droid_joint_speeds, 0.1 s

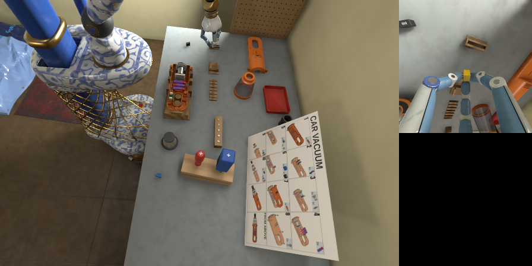R joints 8 33 37 107 -38 42 63, 522 149 858, 18 -3 -98, 96 -21 18, 10, tips 0 -16 146, 12 9 146, -7 4 143. Torso joints 471. Base. Camera 433 -708 1582, 6 44 -90, 100 4 8

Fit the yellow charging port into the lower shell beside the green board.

[0.85, -0.43, 0.27, 0.52, 0.35, -0.15, -0.49, 1.00, 0.000, 0.000, 0.000, 0.000, 0.000, 0.000, 0.000, 0.000, 0.000, 0.001, 0.000, 0.000, 0.00]
